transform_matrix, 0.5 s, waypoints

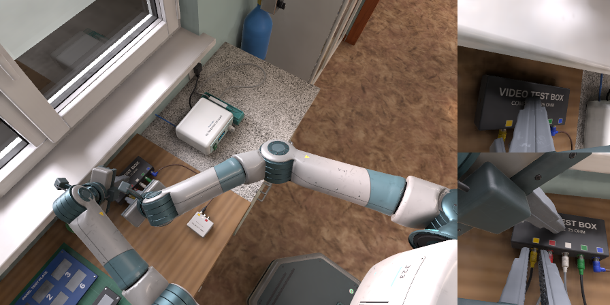R 797 140 38, 61 1 -79, 2 -100 0, 16. L 857 113 45, 23 -54 -81, 31 -75 58, 0. Base. Camera 414 220 936, 24 -39 -89, -80 -60 5
right matrix: 0.789 0.015 0.614 0.797 0.012 -1.000 0.009 0.140 0.614 0.001 -0.789 0.038; gripper: 0.016
left matrix: 0.924 0.306 0.228 0.857 0.382 -0.753 -0.537 0.113 0.007 0.583 -0.813 0.045; gripper: 0.000
base: 0.000 0.000 0.000

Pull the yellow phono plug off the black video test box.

right matrix: 0.789 0.016 0.614 0.801 0.013 -1.000 0.009 0.139 0.614 0.001 -0.789 0.026
left matrix: 0.924 0.315 0.219 0.856 0.383 -0.757 -0.529 0.113 -0.001 0.572 -0.820 0.026
